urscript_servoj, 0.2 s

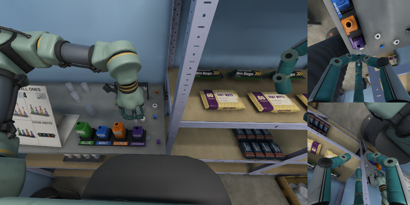R joints -29 130 89 124 -79 131 119, 228 -221 1314, 0 0 -100, -8 100 0, 45, tips 0 -31 147, 26 15 146, -26 15 146. L joints 102 29 -94 126 -113 103 74, 374 89 1046, 0 0 -100, 98 18 0, 7, tips 0 12 146, 9 -5 145, -10 -6 145. Torso joints 412. Base. Camera 103 2 1444, 65 2 -76, 4 -100 0
servoj([-0.5095, 2.2683, 1.5525, 2.1610, -1.3764, 2.2804, 2.0757]) # right
rq_move(174) # right
set_thumb([0.000, -0.031, 0.147]) # right
set_index([0.026, 0.015, 0.146]) # right
set_middle([-0.026, 0.015, 0.146]) # right
servoj([1.7759, 0.5085, -1.6475, 2.1926, -1.9746, 1.7950, 1.2903]) # left
rq_move(243) # left
set_thumb([0.000, 0.012, 0.146]) # left
set_index([0.009, -0.005, 0.145]) # left
set_middle([-0.010, -0.006, 0.145]) # left
set_torso([0.412])
set_base([0.000, 0.000, 0.0000])

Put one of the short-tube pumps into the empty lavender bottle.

set_index([0.026, 0.016, 0.147]) # right
set_middle([-0.026, 0.016, 0.147]) # right
servoj([1.7045, 0.5040, -1.6992, 2.2171, -2.0718, 1.7501, 1.3437]) # left
rq_move(255) # left
set_thumb([0.000, 0.003, 0.141]) # left
set_index([-0.004, 0.003, 0.138]) # left
set_middle([0.003, 0.001, 0.137]) # left
set_base([0.000, 0.000, -0.0002])
